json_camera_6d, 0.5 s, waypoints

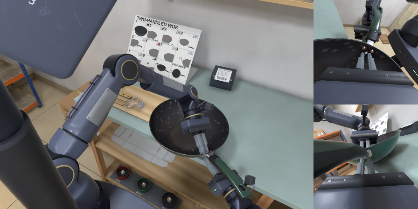R 190 203 806, -44 -65 62, 85 -8 53, 7. L 176 172 823, 25 94 -24, -83 8 -55, 9. Base. Camera 746, 0 -74 -67
{"right": {"position": [0.190, 0.203, 0.806], "rotation": [0.295, -0.755, -0.586, 0.846, -0.078, 0.527], "gripper": 0.007}, "left": {"position": [0.176, 0.172, 0.823], "rotation": [0.501, -0.337, -0.797, -0.828, 0.080, -0.555], "gripper": 0.009}, "base": [0.000, 0.000, 0.000]}

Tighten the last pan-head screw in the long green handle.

{"right": {"position": [0.190, 0.202, 0.806], "rotation": [0.296, -0.755, -0.585, 0.845, -0.079, 0.529], "gripper": 0.004}, "left": {"position": [0.177, 0.172, 0.822], "rotation": [0.539, -0.337, -0.771, -0.805, 0.060, -0.590], "gripper": 0.009}, "base": [0.000, 0.000, 0.000]}
